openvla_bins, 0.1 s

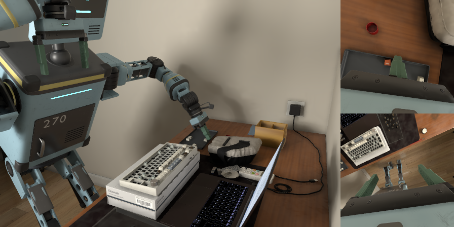R -278 -125 735, 3 95 31, -61 26 -75, 110. L 190 118 1371, 46 89 4, -46 28 -84, 0. Base. Camera 1319, -2 -95 -31

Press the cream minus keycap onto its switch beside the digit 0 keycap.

128 128 128 128 128 128 255 128 128 128 128 128 128 0 128 128 128
